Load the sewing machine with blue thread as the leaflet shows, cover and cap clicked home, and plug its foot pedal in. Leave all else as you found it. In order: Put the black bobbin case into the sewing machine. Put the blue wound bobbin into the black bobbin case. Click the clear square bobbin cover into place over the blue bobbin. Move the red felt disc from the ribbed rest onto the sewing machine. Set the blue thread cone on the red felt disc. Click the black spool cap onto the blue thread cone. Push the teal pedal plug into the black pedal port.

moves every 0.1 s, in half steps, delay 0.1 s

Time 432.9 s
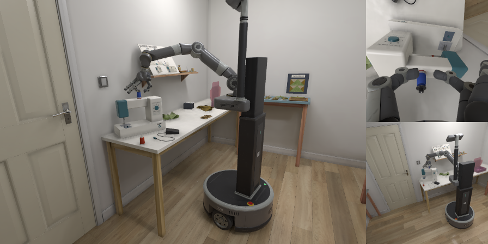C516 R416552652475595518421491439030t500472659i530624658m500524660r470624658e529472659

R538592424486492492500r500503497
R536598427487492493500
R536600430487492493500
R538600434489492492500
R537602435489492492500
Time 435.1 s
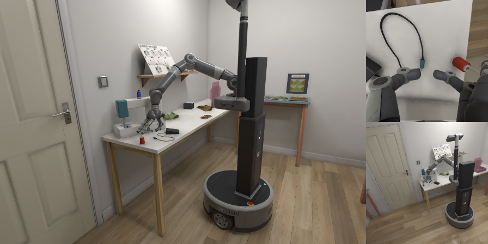C516 R442620606491599490431486429026t500475658i530624657m500524660r470623659e515494659

R501512506500498500500
R501524508502496501500
R501534508500496503500
R502536504
R500536503
R500532500
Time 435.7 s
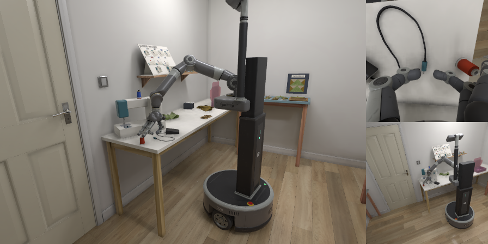C516 R442626608490599490433486427026t500475658i530624657m500524660r470623659e513497659

R501528498
R500520500
R502518501
R502516501
R500510500
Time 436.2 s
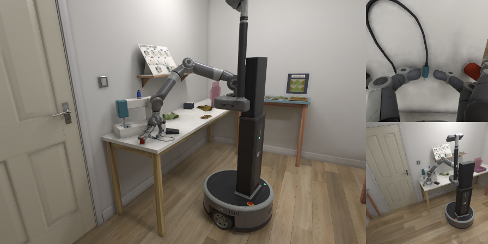C516 R442633608490599490433486427026t500475658i530624657m500524660r470623659e511502658

hold
Rt500499501
hold
Rt500502501m500496500r500502498
Rt500503501m500495500
Rt500504501m500495500
Rm500495500
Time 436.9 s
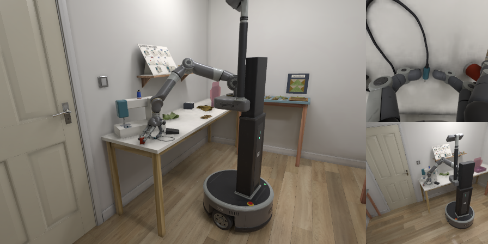C516 R442634608490599490433486427022t500476657i530624657m500521660r470622660e511502658

Rt500503501m500495500
Rm500495500
Rt500503501m500495500
Rt500503500m500495500
Rt500500499m500497498
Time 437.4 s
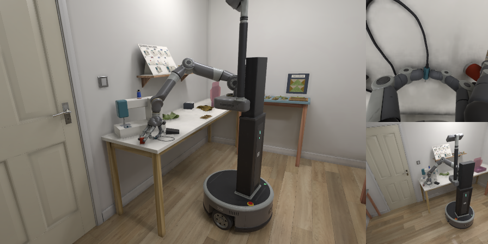C516 R442634608490599490433486427011t500481657i530624657m500515660r470622660e511502658

Rt500505497i500495505m500489493r500500499
Rt500510494i500493506m500482488r500496503
Rt500512493i500493506m500480487r500493506
Rt500513493i500492506m500480488r500494505
Rt500513494i500492506r500495503
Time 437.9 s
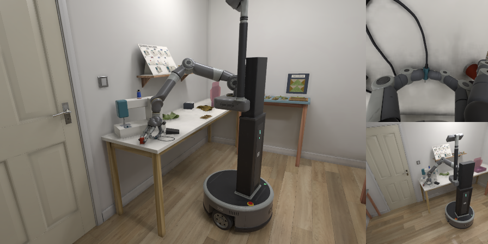C516 R442635608490599490433486427007t500482656i530619662m500512658r470615665e511502658

Ri500492506r500496503
Ri500492505r500497502
Ri500492505
R500498500i500493504
R500484500i500492504r500499500
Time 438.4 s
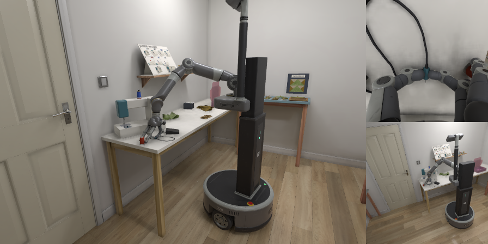C516 R442634608490599490433486427006t500483656i530608670m500512659r470608670e511502658

R502466501
R509446511i500494503r500497502
R518438526i500494503r500495503
R521448552495498504500e535456560
R520466574489498509500r500498501
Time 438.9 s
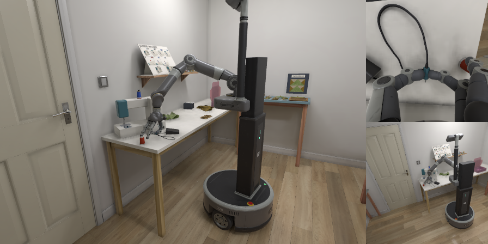C516 R444624610490599490433486427006t500483657i530598675m500512659r470605672e515494661

R517480586485500511500r500498501
R514486587483500513500
R514492587481502516500
R514498589480504518500
R516512583479508519500
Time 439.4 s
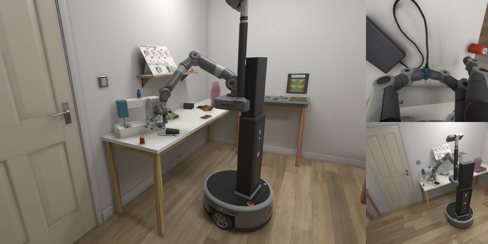C516 R448618632478595477436468430006t500483657i530595676m500512659r470602674e528487685

R516526571479514522500
R511534550480520520500
R506532529484522518500
R502526511489520515500
R501514506493516510500r500498501
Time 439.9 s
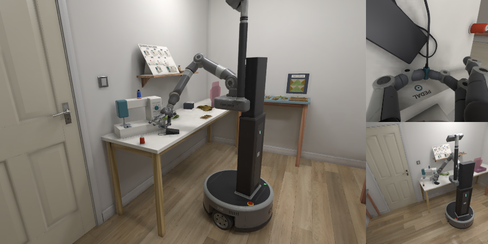C516 R451624648456583466436445447006t500483657i530595677m500512659r470601674e538491702

R501506506495512506500
R501504506498508503500
R500504500500504503500
hold
R500500497
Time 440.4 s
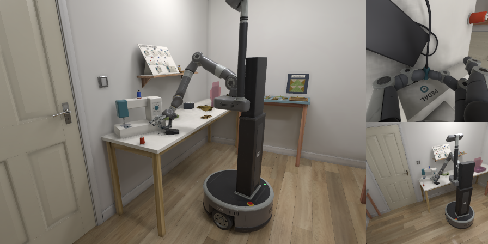C516 R451626649448579467434439456006t500483657i530595677m500512659r470600675e535489696

hold
R499498502
R497498510
R496496519
R493498520498502499500
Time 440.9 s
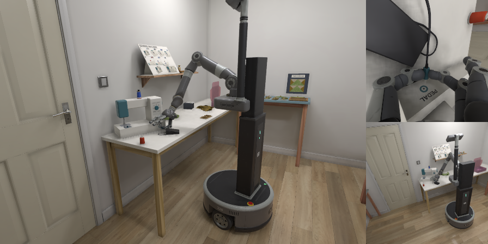C516 R451626650448579468434439456006t500483657i530595677m500512659r470600675e535488696

R493498517
R491500513
R492500514
R491500513
R492500514
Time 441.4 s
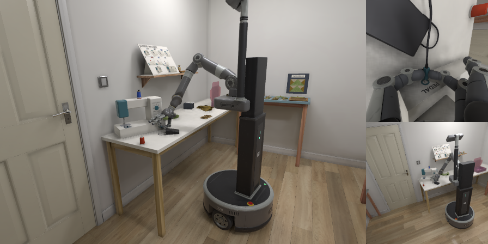C516 R449626654448579468434439457006t500483657i530595677m500512659r470600675e538492702

R491498516
R489498519
R492498514
R493498513
hold
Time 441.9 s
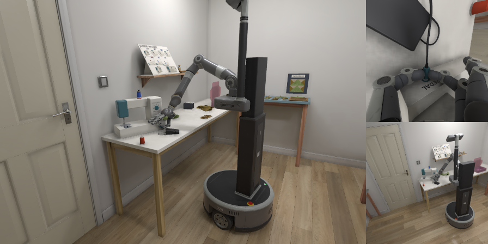C516 R448626656448579467434439457006t500483657i530595677m500512659r470600675e539494705

hold
R491498516
R490498520
R490500520
hold
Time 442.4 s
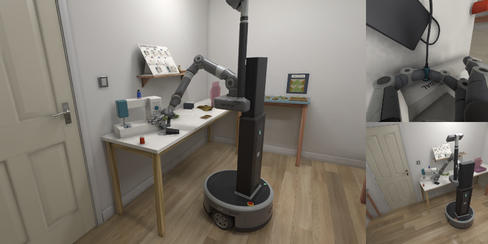C516 R448626657448579467434439457006t500482657i530595677m500512659r470600675e540495706

R493498513
hold
R495498511t500509495m500484491r500499500
R498500503t500503498m500494497
R502500497t500499500m500501500r500501500
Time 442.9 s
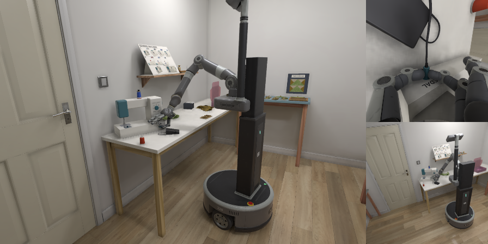C516 R447626658448579468433439457006t500483657i530595677m500512659r470600675e540495706

R502500497t500498500m500502500r500501500
R502500497t500497500m500503500
Rt500495500m500504500
Rt500488501i500515492m500513500r500512493
Rt500492500i500520488m500511500r500518488
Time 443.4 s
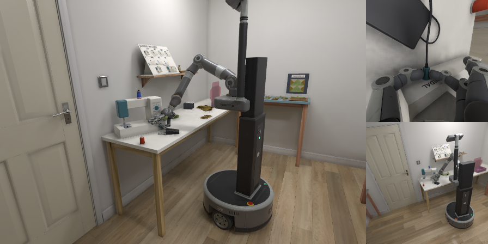C516 R447626657448579468434439457013t500479657i530595677m500515660r470600675e539493704

Rt500495500i500521487m500508500
Ri500516489r500512490
Ri500512491r500509492
R506492502i500507494r500507494
R514480508
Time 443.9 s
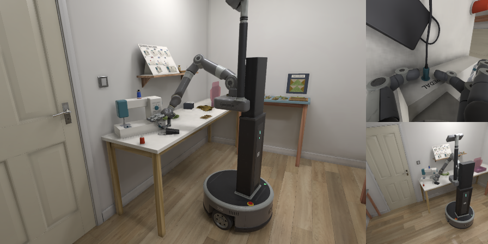C516 R448626657448579468434439457031t500472657i530621660m500526660r470620661e539494704

R525460510i500502498
R537442507i500504496r500501499
R546432498
R548428488
R544432480
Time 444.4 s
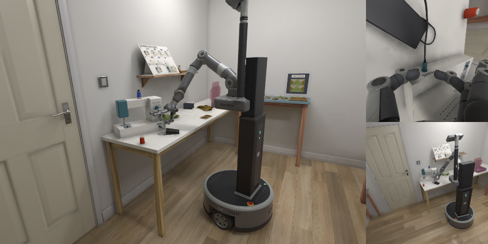C516 R456614658448579468434439457031t500472657i530622660m500526660r470624657e549483706

R540440479
R532454483
R523468489
R512482494
R505492496
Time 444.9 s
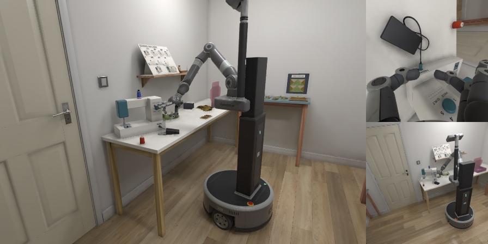C516 R465599654448579468434439457031t500472657i530622660m500526660r470625657e561470702

hold
hold
hold
hold
hold
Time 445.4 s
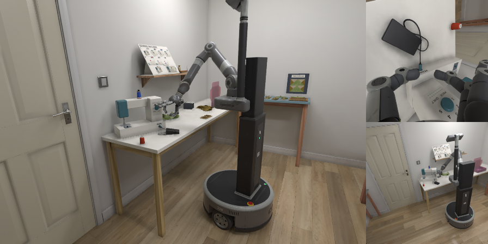C516 R466598653448579468434439457031t500472657i530622660m500526660r470625657e563470703

hold
hold
hold
hold
hold
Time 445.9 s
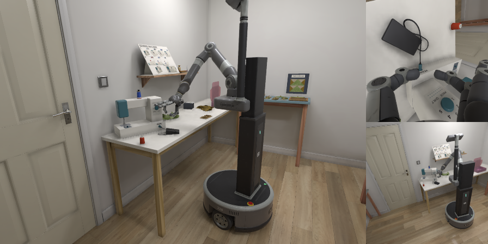C516 R466598653448579468434439457031t500472657i530622660m500526660r470625657e563470703

hold
hold
hold
hold
hold
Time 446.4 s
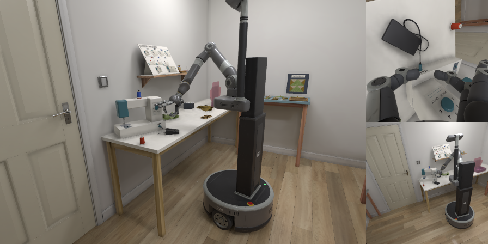C516 R466598653448579468434439457031t500472657i530622660m500526660r470625657e563470703

done
